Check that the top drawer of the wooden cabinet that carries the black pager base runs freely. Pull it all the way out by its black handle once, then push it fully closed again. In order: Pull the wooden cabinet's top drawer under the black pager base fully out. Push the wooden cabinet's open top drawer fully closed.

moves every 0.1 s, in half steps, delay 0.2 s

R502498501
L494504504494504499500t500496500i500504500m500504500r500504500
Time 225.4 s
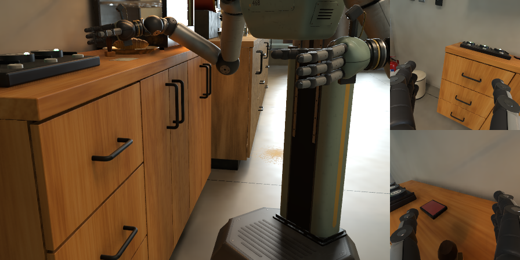C515 R412508607415514449450507586126t500425645i523574647m500574647r477574647e535538652 L549516436401507489488488599126t500576645i523426647m500426647r477426647e648538506

L480510508484508497500t500492500i500508500m500508500r500508500
L467518513476512495500t500490500i500510500m500510500r500510500
L459522516469514494500t500489500i500511500m500511500r500511500
L458522518469514494500t500491500i500511500m500511500r500511500
L458522518469516494500t500492500i500511500m500511500r500511500
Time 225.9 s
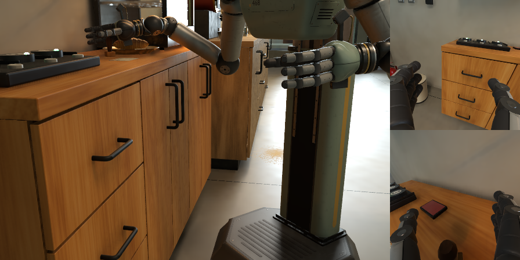C515 R412508607415514449450507586126t500425645i523574647m500574647r477574647e535538652 L544519438400508495495502600115t500567645i523435647m500435647r477435647e647539504

L458524518468516493500t500494500i500511500m500511500r500511500
L458524518468516493500t500494500i500511500m500511500r500511500
L458522518467516495500t500494500i500511500m500511500r500511500
L458522518468516493500t500492499i500511500m500511500r500511500
L458522518468514493500t500491499i500512500m500512500r500512500
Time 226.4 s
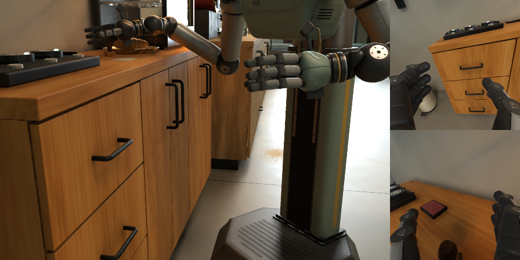C515 R412508607415514449450507586126t500425645i523574647m500574647r477574647e535538652 L531525443401514507511532594089t500557646i523451647m500451647r477451647e645539495

L458522518468514493500t500490500i500512500m500512500r500512500
L458522518468516493500t500490500i500505500m500505500r500505500
L458520518468516493500t500490500i500505500m500505500r500505500
L458522518468516493500t500490500i500503500m500503500r500503500
L458522518468514493500t500490500
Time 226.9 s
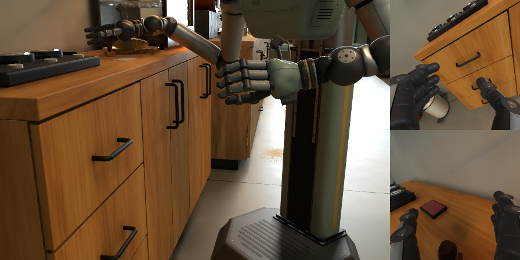C515 R412508607415514449450507586126t500425645i523574647m500574647r477574647e535538652 L519532448404524515526558577063t500546645i523465647m500465647r477465647e640539485

L457522519468514493500t500497499i500503499m500503499r500503499
L457522519468516493500t500489498i500507499m500507499r500507499
L460520519469516494500t500498500i500501500m500501500r500501500
L460520519468516493500t500497500i500501500m500501500r500501500e463502476
L457522519467516495500i500497500m500497500r500497500e460502476
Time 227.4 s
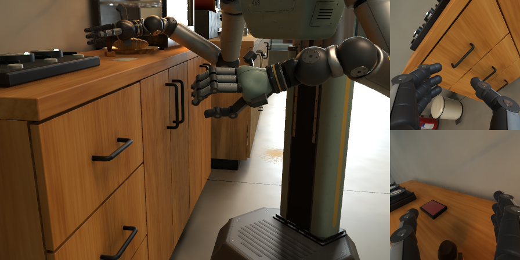C515 R412508607415514449450507586126t500425645i523574647m500574647r477574647e535538652 L507539453408535520540576551047t500535644i523470646m500470646r477470646e633539475

L457522519468516493500e461500475
L457522519468514493500i500498500m500498500r500498500e459500474
L457520519468514493500e458500477
L458522518468516493500
L458520518469516494500
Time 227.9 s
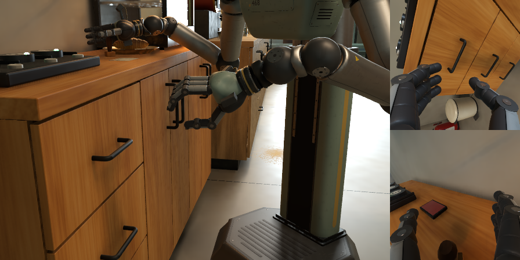C515 R412508607415514449450507586126t500425645i523574647m500574647r477574647e535538652 L496545458413545521549584522048t500534645i523468646m500468646r477468646e622539468

L463518518471514495500
L471514515475512497500
L481510511484508497500
hold
hold
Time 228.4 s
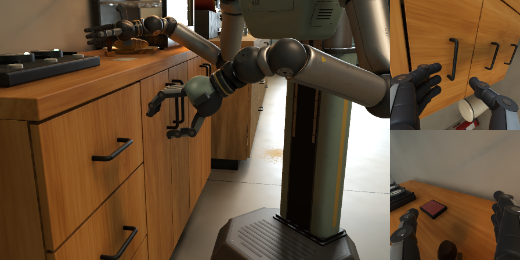C515 R412508607415514449450507586126t500425645i523574647m500574647r477574647e535538652 L484551462419556518555583489048t500534645i523468646m500468646r477468646e611538464

L503498499
hold
L487508500t500497500i500503500m500503500r500503500
L462524502t500495500i500505500m500505500r500505500
L441538503499500502500
L432544503t500495500i500505500m500505500r500505500
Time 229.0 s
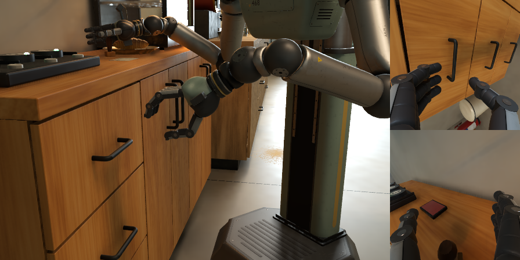C515 R412508607415514449450507586126t500425645i523574647m500574647r477574647e535538652 L483552463419556518555583488047t500534645i523468646m500468646r477468646e609539464

L435544506t500495500i500504500m500504500r500504500
L445538509t500497500i500501500m500501500r500501500
L456530508t500489497i500505499m500505499r500505499
L463524507t500498500i500501500m500501500r500501500
R503498499 L472520507t500496500i500504500m500504500r500504500
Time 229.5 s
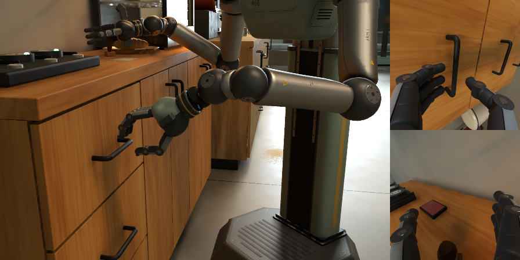C515 R412508607415514449450507586126t500425645i523574647m500574647r477574647e535538652 L465564464419556518555583488034t500527645i523475646m500475646r477475646e595541468

L478514505t500498502i500503501m500503501r500503501
L488510503t500497501i500504501m500504501r500504501
L496502503t500496500i500504500m500504500r500504500
L500498500t500495500i500505500m500505500r500505500
Lt500495500i500506500m500506500r500506500
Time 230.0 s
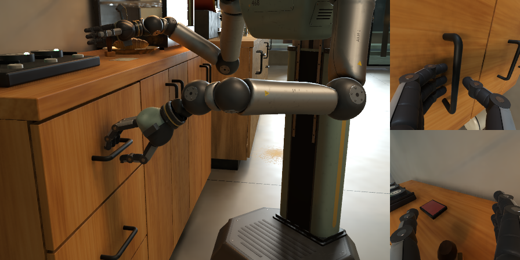C515 R412508607415514449450507586126t500425645i523574647m500574647r477574647e536538652 L457569466419556518555583488025t500522645i523479647m500479647r477479647e589541470

L503498499t500495500i500505500m500505500r500505500
Lt500495500i500505500m500505500r500505500
Lt500495500i500506500m500506500r500506500
Lt500495500
Lt500495500i500505500m500505500r500505500
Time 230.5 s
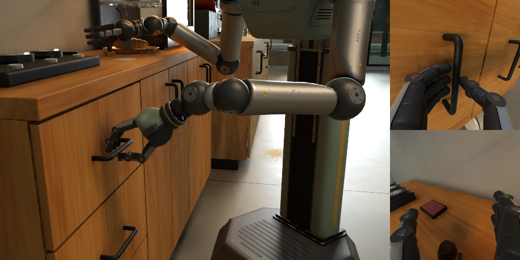C515 R412508607415514449450507586126t500425645i523574647m500574647r477574647e535538652 L457569466419556517555583488013t500516645i523485647m500485647r477485647e589541470

Lt500495500i500506500m500506500r500506500
Lt500497500i500506500m500506500r500506500
Lt500496498i500502499m500502499r500502499
Lt500487494i500505497m500505497r500505497
Lt500479487i500509494m500509494r500509494
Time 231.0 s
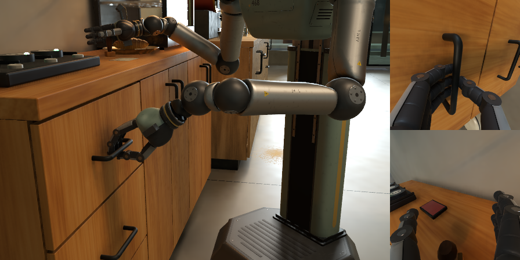C515 R412508607415514449450507586126t500425645i523574647m500574647r477574647e535538652 L457569466419556517555583488000t500511645i523493647m500493647r477493647e589541470

L507496499t500478486i500511494m500511494r500510494
L522494495t500478487i500512494m500512494r500511495
L545492490t500480489i500511495m500511495
L572490484500500500500
L594490479499500497500
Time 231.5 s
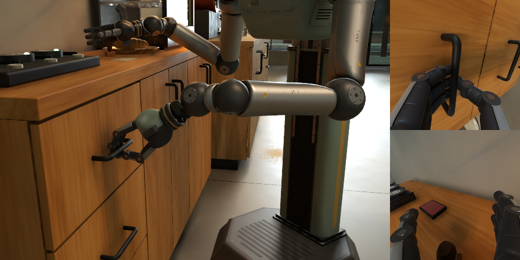C515 R411509607415514449450507586126t500425645i523574647m500574647r477574647e536538652 L457570466419556517555583488000t500506643i523495645m500495645r477495645e590541470

L602490476
L602490476
L602490476499500497500e582492495
L600490477
R504496502 L600490477499500497500
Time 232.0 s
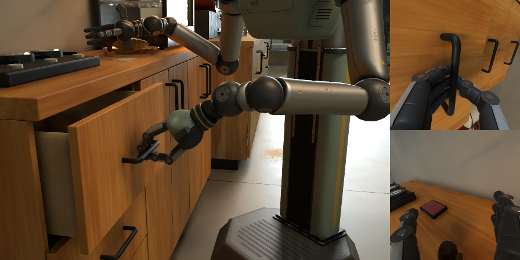C515 R412509607415514449450507586126t500425645i523574647m500574647r477574647e536538652 L477570461420557517556582488000t500505643i523494646m500494646r477495646e607541468

L602490476
L602490476
L601490475499500497500
L601490475
L598490476
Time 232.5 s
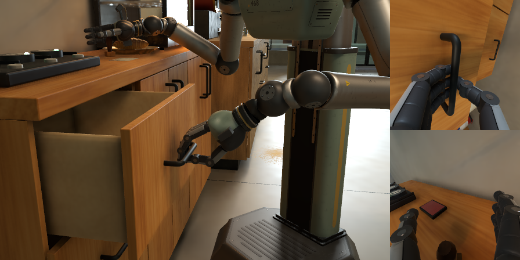C515 R411509607415514449450507586126t500425645i523574647m500574647r477574647e536538652 L498570457421559517558581488000t500505643i523494646m500494646r477495646e628537468

L584488478498500499500
L569488482
L549490486
L539490488500500500500
L534488490
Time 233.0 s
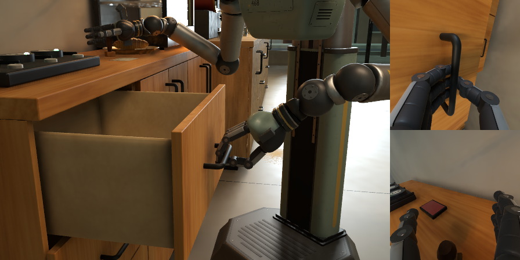C515 R412509607415514449450507586126t500425645i523574647m500574647r477574647e536538652 L520570452422561516560579488000t500506643i523494646m500494646r477495646e645530469

L534488490498500499500
L534490490
L531488491
L526490492500500500500
L524488492
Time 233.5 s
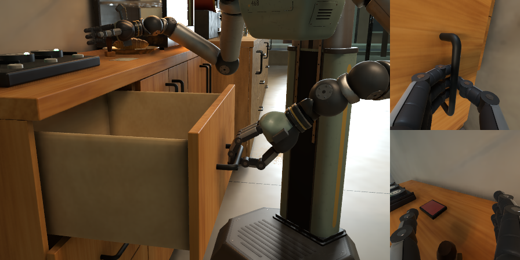C515 R411509607415514449450507586126t500425645i523574647m500574647r477574647e536538652 L526570451423561516560579487000t500506643i523494646m500494646r477494646e650527470

hold
hold
L507490495
L487490500
L460488505t500480487i500513494m500513494r500512494
R500500500 L435488511500500504500t500479487i500509496r500508496
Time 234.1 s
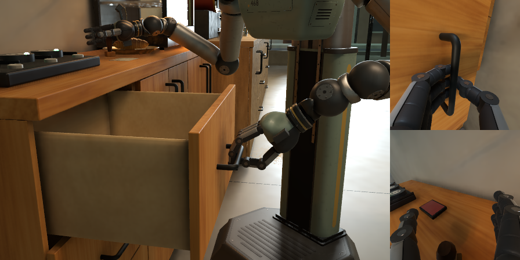C515 R411509607415514449450507586126t500425645i523574647m500574647r477574647e536538652 L526570451423562517560579487000t500505643i523494646m500494646r477495646e649527470

R496500503 L416488517t500480488r500504499
R497502507 L401486521500500504500i500501500r500501500
L398486524e411536491
R497502505 L398486524498500504500e409532496
L402486524
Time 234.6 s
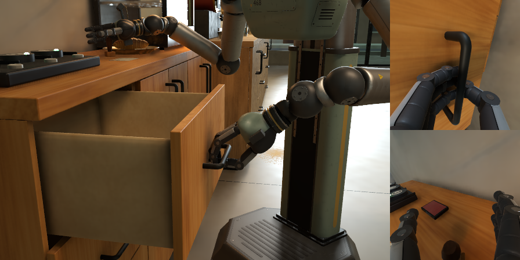C515 R412508607415514449450507586126t500425645i523574647m500574647r477574647e535538652 L512571454422560517559580488000t500506644i523506641m500496646r477506641e637533467

L405486523500500504500
L405486523
R502500501 L405486523500500504500
L405486523500500504500
L402486524500500504500
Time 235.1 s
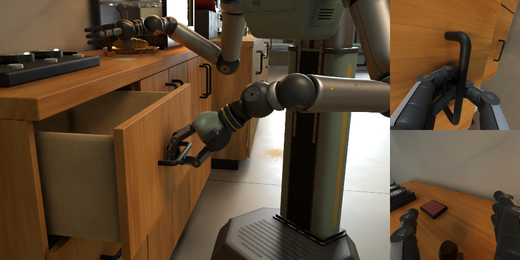C515 R412508607415514449450507586126t500425645i523574647m500574647r477574647e535538652 L490571458421559517558581488000t500506644i523506641m500496646r477506641e616540467

L402486524500500504500
L406486524500500504500
L419486521500500504500
L434486517
L448486515500500504500
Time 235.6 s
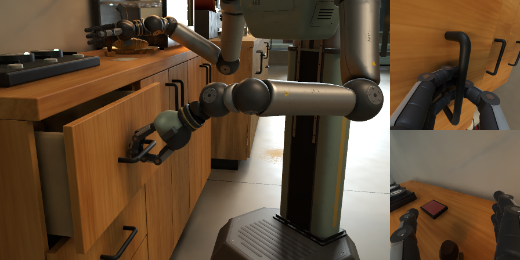C515 R412508607415514449450507586126t500425645i523574647m500574647r477574647e536538652 L466571463420557517556582489000t500506644i523506641m500496645r477506641e596541469

L461486512
L466486510
L466486510500502504500
L466486510
L468486511
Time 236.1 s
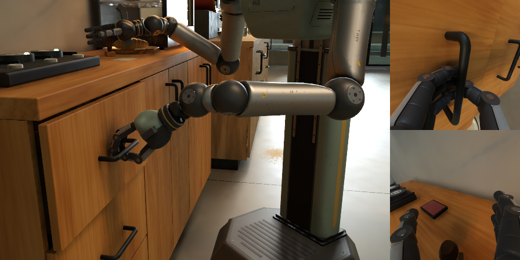C515 R412508607415514449450507586126t500425645i523574647m500574647r477574647e536538652 L456571465419557517556582489000t500506644i523506641m500496645r477506641e588541470

hold
L483486507
hold
hold
L490486506t500482489i500498501m500509496r500498501
L496486505t500496496i500486504m500497499r500486504
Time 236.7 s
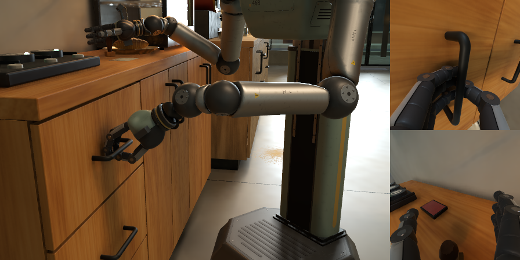C515 R412508607415514449450507586126t500425645i523574647m500574647r477574647e536538652 L453571466419556517555583488000t500506644i523506641m500496645r477506641e585540470

L496488505501500503500t500514501i500476505m500486501r500476505
L498488504t500518501i500472504m500481501r500472504
R502498501 L501490503t500521502m500478503
L498492504t500514501i500480502m500478502r500480502
L498492504t500507501i500482503m500480503r500482503
L501490503t500502500i500483503m500480502r500483503
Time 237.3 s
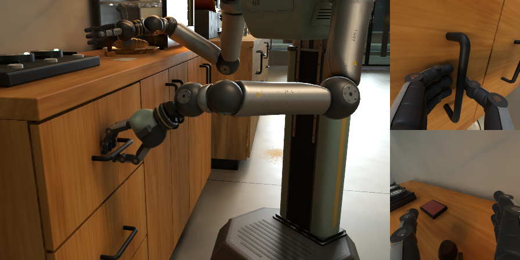C515 R412508607415514449450507586126t500425645i523574647m500574647r477574647e536538652 L454570466419556517554583489016t500520644i523486644m500487644r477487644e586540470

L502490501i500484503m500482503r500484503
L504492502i500486503m500484503r500486503
L508492502m500486502r500488502
L513490502m500489502r500491502
L521486499i500495501m500493501
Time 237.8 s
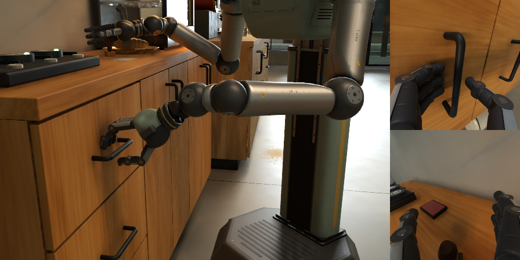C515 R412508607415514449450507586126t500425645i523574647m500574647r477574647e535538652 L456570465419555517554583489037t500527645i523473646m500472646r477473646e588541470

L529480494t500505500i500494500m500492500r500493500
L547472489t500508500i500499499m500498499r500499499
L562464487t500511500i500497499r500498499
L569460486t500513500i500496499m500499499r500497499
L571460485t500513500i500492499m500495500r500493499
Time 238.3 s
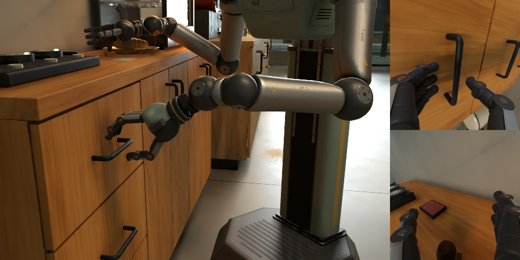C515 R411509607415514449450507586126t500425645i523574647m500574647r477574647e535538652 L461566465418555517554583489049t500528645i523464648m500461647r477463648e594541468

L572460484t500513500i500490500m500491500r500490500e553492486
L570462485t500510500i500492500
L562468487
L552472489
L527484495
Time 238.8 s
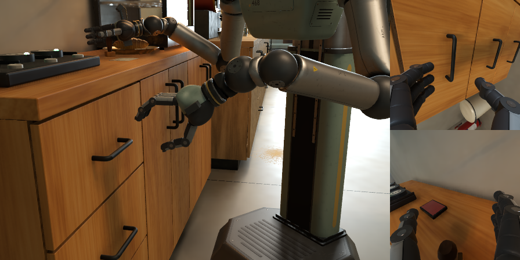C515 R412508607415514449450507586126t500425645i523574647m500574647r477574647e535538652 L482555460418555517554583489074t500546645i523454647m500454647r477455647e610539464

Li500499500
L500498500
hold
hold
hold
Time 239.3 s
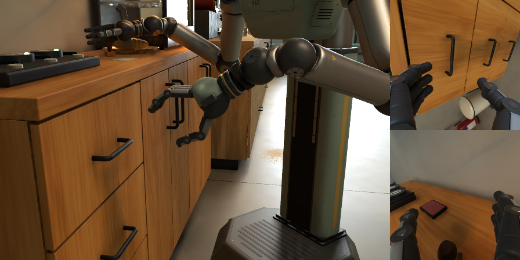C515 R412508607415514449450507586126t500425645i523574647m500574647r477574647e535538652 L489551459418555517554583489079t500549645i523453647m500453646r477453647e615537462

L503498499
hold
L503498499
hold
hold
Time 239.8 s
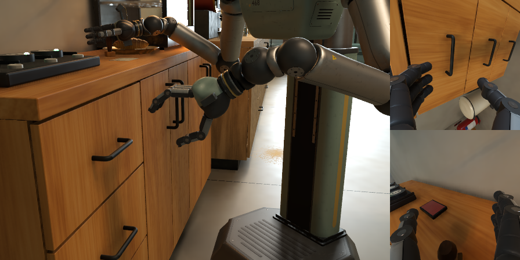C515 R412508607415514449450507586126t500425645i523574647m500574647r477574647e535538652 L489551459418555517554583489079t500549645i523452647m500452646r477453647e615537462

hold
L502498501
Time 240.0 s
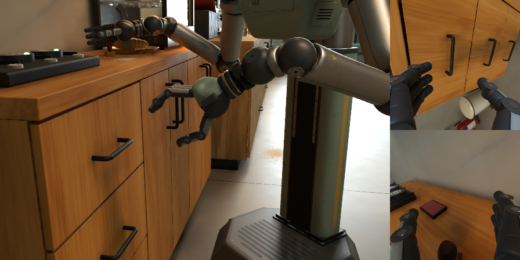C515 R412508607415514449450507586126t500425645i523574647m500574647r477574647e535538652 L489551459418555517554583489079t500549645i523452647m500452646r477453647e615537462

done
